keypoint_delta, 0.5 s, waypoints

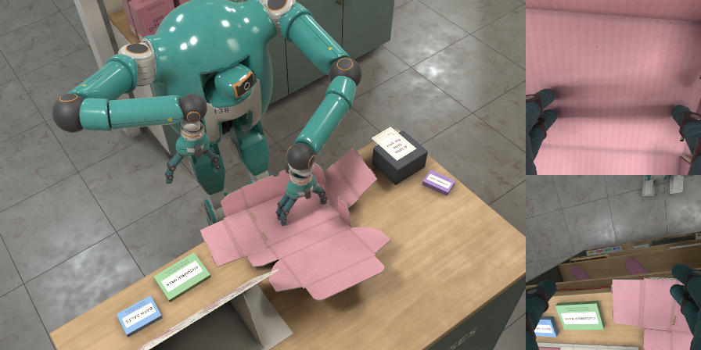R -294 1290 1075, -16 98 -7, 88 17 43, 119, tips 0 -68 146, 12 67 147, -12 68 147. L 4 1442 1041, -1 100 0, 90 1 44, 120, tips 0 70 145, 12 -67 147, -12 -67 147. Base. Camera 1459, -6 77 63, 100 8 0

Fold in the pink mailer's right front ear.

R503539497504501501496500497t500500500i500500500m500499500 L500507500497500499505501503t500497501i500500500m500499499 B500500500
